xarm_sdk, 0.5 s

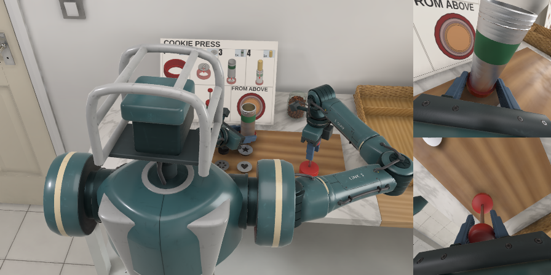R 461 -362 126, -1 -1 -100, 88 -48 0, 35. L 637 -159 34, 63 -65 -43, -72 -70 0, 59. Base. Camera -584 -138 1133, 73 7 -68, 8 -100 -2
right.set_servo_cartesian([460.9, -361.8, 125.8, -179.8, 1.0, 61.5])
right.set_gripper_position(267)
left.set_servo_cartesian([637.5, -159.1, 33.8, 179.7, -64.4, -45.6])
left.set_gripper_position(456)
base.move(0.0, 0.0, 0.0)

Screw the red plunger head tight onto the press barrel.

right.set_servo_cartesian([518.3, -290.4, 198.5, -179.6, 1.0, 77.8])
right.set_gripper_position(188)
left.set_servo_cartesian([637.4, -159.1, 34.0, 179.3, -64.4, -45.3])
left.set_gripper_position(379)
base.move(-0.2, 0.0, 0.0)
